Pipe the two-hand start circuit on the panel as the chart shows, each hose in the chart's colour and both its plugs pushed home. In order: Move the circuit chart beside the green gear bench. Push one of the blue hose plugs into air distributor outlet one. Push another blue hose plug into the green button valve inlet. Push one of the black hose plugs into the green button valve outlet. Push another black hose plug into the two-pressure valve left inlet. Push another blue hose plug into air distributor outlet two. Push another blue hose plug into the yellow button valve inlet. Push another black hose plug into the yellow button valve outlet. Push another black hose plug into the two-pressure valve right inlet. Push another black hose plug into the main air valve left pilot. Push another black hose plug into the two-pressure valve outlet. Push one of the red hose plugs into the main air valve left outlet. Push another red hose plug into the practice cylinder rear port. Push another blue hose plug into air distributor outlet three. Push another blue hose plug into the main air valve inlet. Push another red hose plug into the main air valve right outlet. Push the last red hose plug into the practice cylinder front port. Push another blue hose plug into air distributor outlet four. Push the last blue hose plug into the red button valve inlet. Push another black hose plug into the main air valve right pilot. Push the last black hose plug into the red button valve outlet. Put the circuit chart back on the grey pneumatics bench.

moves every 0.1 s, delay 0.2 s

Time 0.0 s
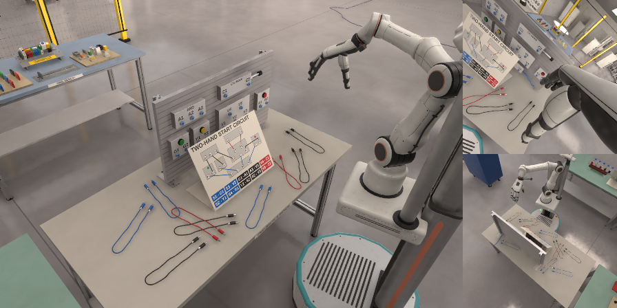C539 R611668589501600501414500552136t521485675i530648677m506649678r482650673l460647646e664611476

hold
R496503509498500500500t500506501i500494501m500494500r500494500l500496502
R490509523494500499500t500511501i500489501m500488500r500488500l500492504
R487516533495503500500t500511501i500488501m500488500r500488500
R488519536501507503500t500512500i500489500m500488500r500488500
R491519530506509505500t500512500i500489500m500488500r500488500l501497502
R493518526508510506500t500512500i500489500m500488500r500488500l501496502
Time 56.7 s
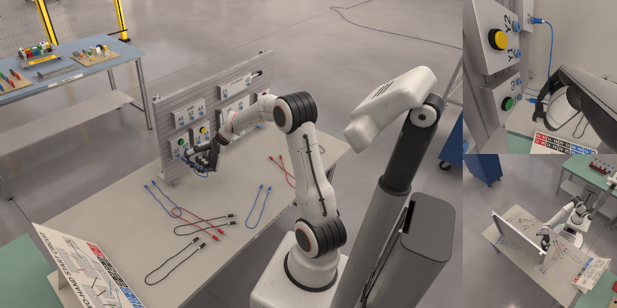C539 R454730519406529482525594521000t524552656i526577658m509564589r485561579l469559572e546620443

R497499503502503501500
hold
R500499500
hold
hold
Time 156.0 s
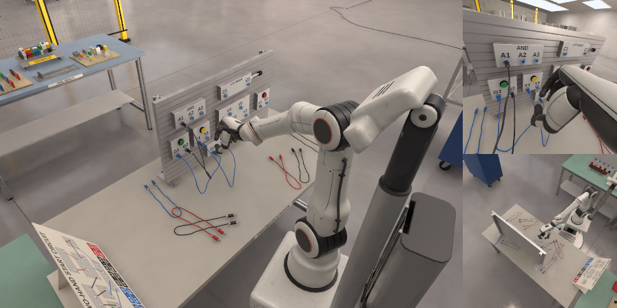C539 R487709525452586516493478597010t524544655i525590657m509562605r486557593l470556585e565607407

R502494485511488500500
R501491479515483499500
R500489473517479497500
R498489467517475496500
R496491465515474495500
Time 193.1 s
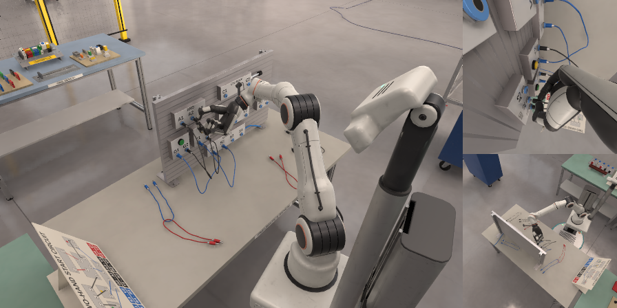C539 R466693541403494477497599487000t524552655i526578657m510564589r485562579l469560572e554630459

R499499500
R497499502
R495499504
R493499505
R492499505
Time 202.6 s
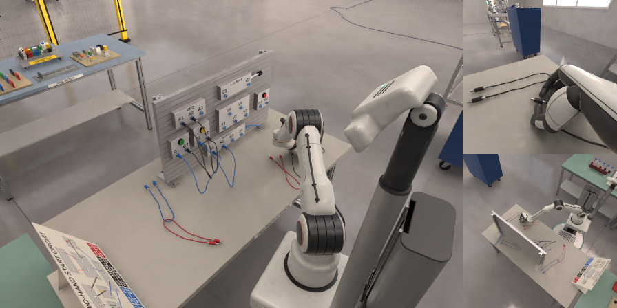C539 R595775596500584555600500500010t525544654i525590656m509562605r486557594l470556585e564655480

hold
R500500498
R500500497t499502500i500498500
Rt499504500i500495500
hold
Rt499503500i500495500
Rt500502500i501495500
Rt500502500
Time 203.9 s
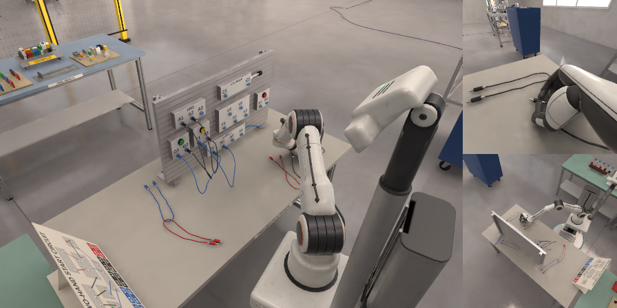C539 R595775596500584554600500500000t525550654i526580657m509562605r486557594l470556585e564654480

Rt501508496i502492495m500499495r500500496l501500496
R500499499t501509496r500500496
R501495499t501510496i501491496m500500495r500500496l501501496
R501490499t500507498i500494498m500500495r500500496
R500483499t500504499i500497499r500501496l501501497
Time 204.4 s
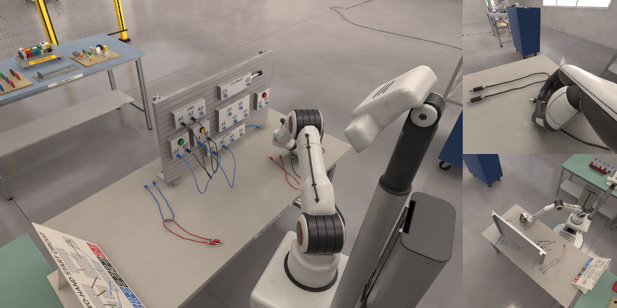C539 R595775596500584554600500500000t525551654i527578656m509561601r486557590l470556581e564654480

R499479499m500500496r500501496l500501497
R500485499m500500496r500501496l500501497
Rm500500496r500501496l500501497
Ri501495498m500501496r500501496l500501497
Ri501496498l500501497
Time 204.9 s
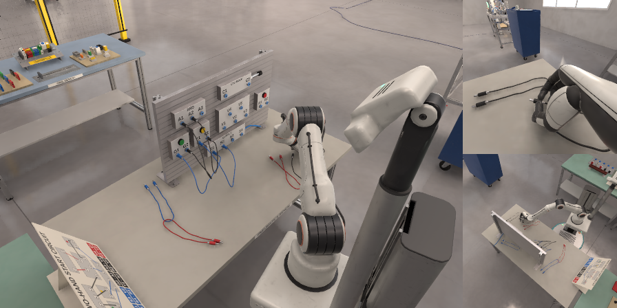C539 R595768596501584554600499500000t525551654i526579657m509561594r486558583l470558576e564650477

R499496499m500502498r499502498l500501498
R498484497i500496498m500502498l500501499
R496470495499499500500r499502499
R493458492498498500500t501505498
R490452489498498500500t501506497i501495497
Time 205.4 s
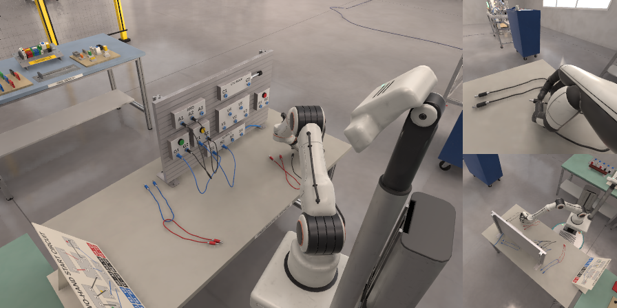C539 R595764595501584555600499500000t525551654i526578657m509564589r486560580l469559572e564646475

R488449488498498501500t501507497i501494497
R487449487498497501500t501508496i501493496
R487448487499497501500t501509496i501492496
R487448486499497502500t502510495i502491495
R487449486499497503500
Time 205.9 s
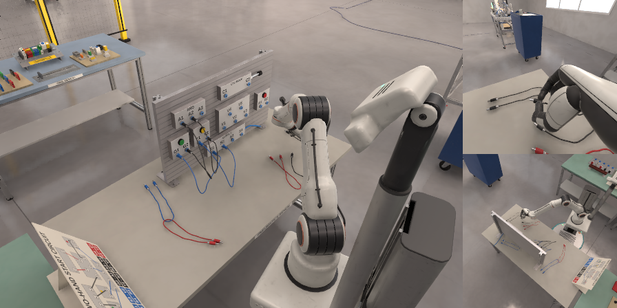C539 R589739589498585552600500504000t525551654i526578656m509564589r486561579l469560572e563630461

R486449486499497503500i502490495
R485448486500497503500t501511496
R485449486500497503500
R485450486500497504500
R484450485500497505500
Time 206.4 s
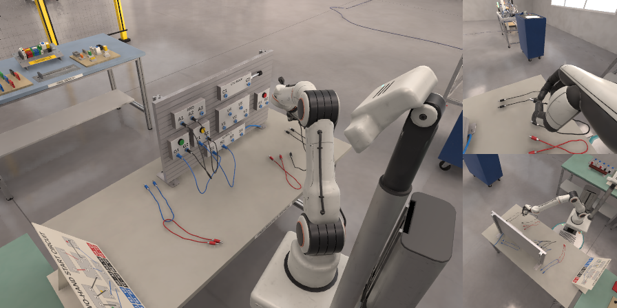C539 R582714583492585552600504508000t525551654i526578656m509564589r486561579l469560572e563620447

R484449485500497506500
R483449486501497506500
R483450487501496506500
R482450487501496507500
R482451487501496508500
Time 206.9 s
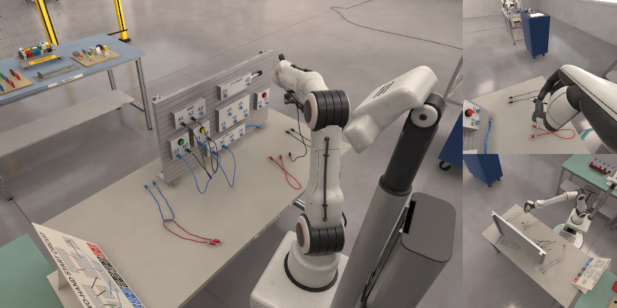C539 R572684575481583553598513514000t525552655i526578657m509564589r486561579l469560572e564611429

R480452487501495508500
R478453487501494509500
R475456487501492509500
R468466487500491509500
R461479488497489509500
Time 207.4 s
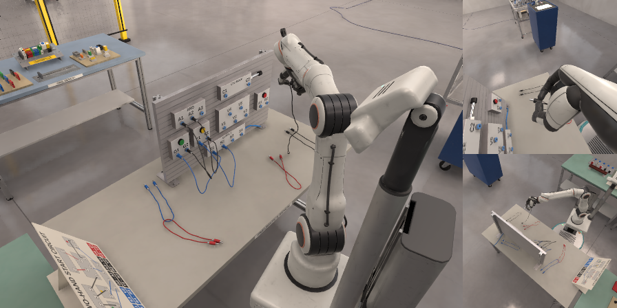C539 R560659568465578553594527522000t525552655i526578657m509564589r486561579l469560572e565608419

R461505492493489508500
R466528495489489508500
R472543498487490509500
R477547499486491510500
R481550500485492510500
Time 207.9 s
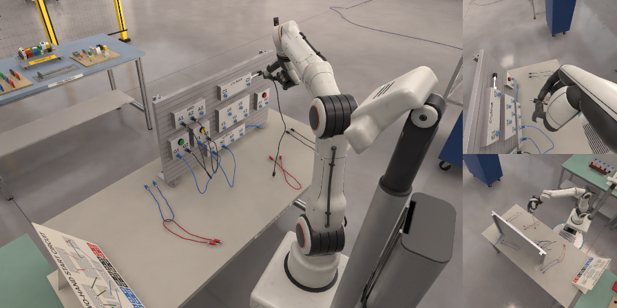C539 R541660563446576536584543534000t525552655i526578657m509564589r486561579l469560572e564610424

R483550500486492510500
R483551501487492511500
R484551501487493512500
R484553502488493513500
R485552502489494514500
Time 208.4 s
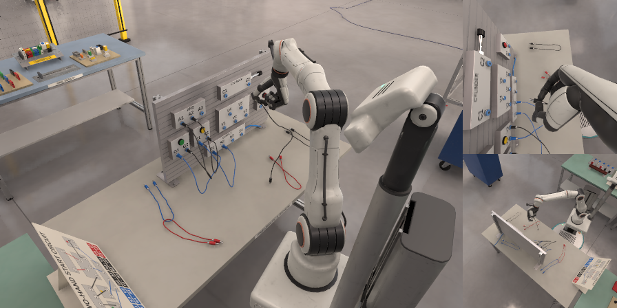C539 R529687562429570507569566531000t525552655i526578657m509564589r486561579l469560572e564616441

R485553503490495515500
R484553504491495515500
R482552506492495515500
R480550508494496515500
R477541513497496514500
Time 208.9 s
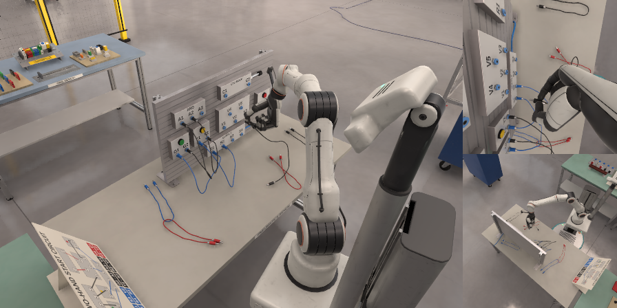C539 R520712563415552487548585523000t525552655i526578657m509564589r486561579l469560572e565626457

R475529517500497512500
R477515518501499507500
R481505516
R484499514
R486499511500501500500
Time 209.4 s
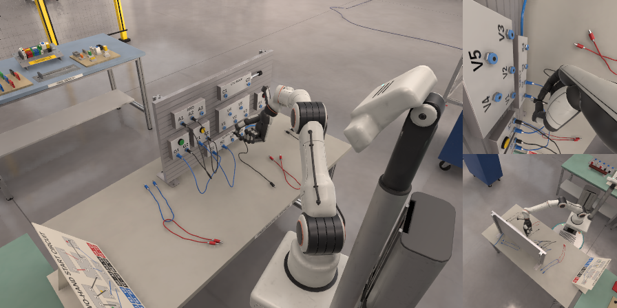C539 R506730571408531477527594520000t525552655i526578657m509564589r486561579l469560572e563647475

R492499507
hold
Rt502509495i501492496
Rt502506497i501495498r500501499
Rt502505497i501496498
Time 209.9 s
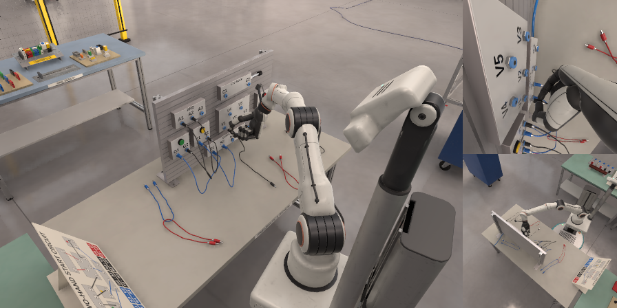C539 R502730575408531478527594520000t525552655i526578657m509564589r486561579l469560572e561651478

hold
hold
Rt500505498
hold
hold
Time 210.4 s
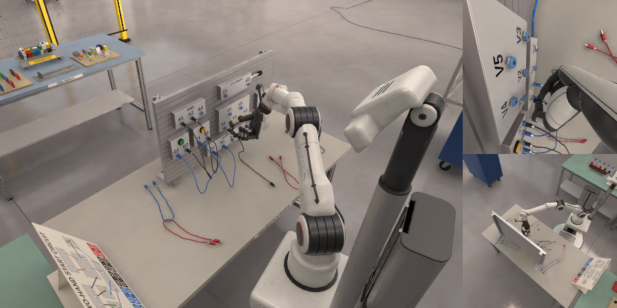C539 R502730575407531478527594520000t526552654i526579657m509564589r486561579l469560572e561651477

R499499500
R497499501
R496499501
R496498501
R498498501
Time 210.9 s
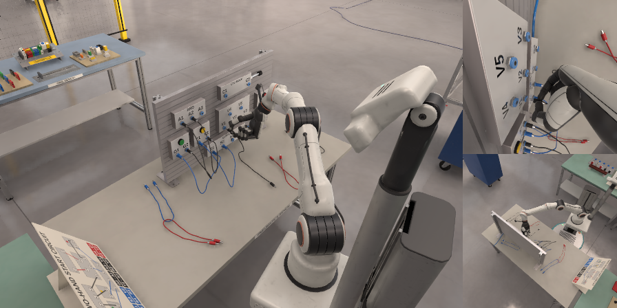C539 R501730576407531478527594520000t525552654i526579657m509564589r486561579l469560572e561652478

R498499501
R498499501
R498499501
hold
hold
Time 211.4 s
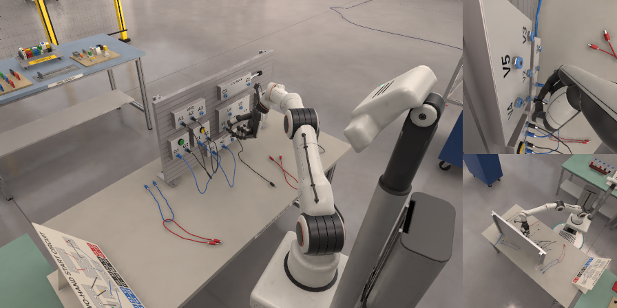C539 R499730577407531478527594520000t525552654i526579657m509564589r486561579l469560572e560653479

Rt502506497i501495498
Rt502507497i501493497
Rt502508496
Rt501509496i501492496
Rt502510495i502491495
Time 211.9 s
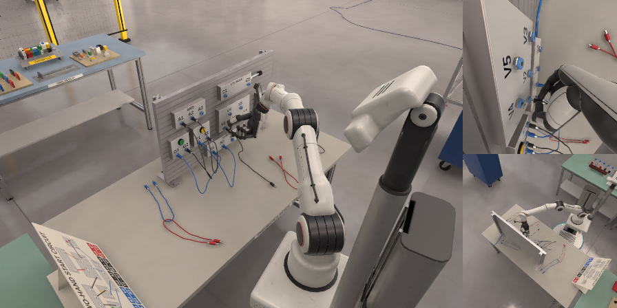C539 R499730577407531478527594520000t525552654i526578657m509564589r486561579l469560572e560653479

Rt502511495i502490495
Rt502508496i501493497
R499498499t502512495i502489495
Ri502490495
R499499500t502513494i502489494
